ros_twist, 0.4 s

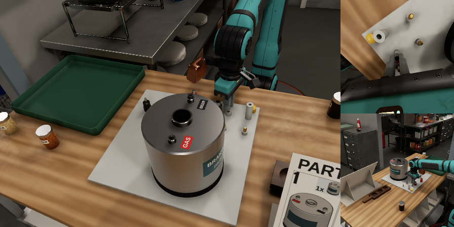R 525 41 55, 0 0 -100, 100 -4 0, 12. Base. Camera 1112 295 652, -54 -47 -70, -57 82 -11

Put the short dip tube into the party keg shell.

twist: {linear: {x: 0.000, y: -0.001, z: 0.046}, angular: {x: 0.00, y: 0.00, z: 0.00}}
gripper: {position: 0.000}
cmd_vel: {linear: {x: 0.000, y: 0.000}, angular: {z: 0.000}}
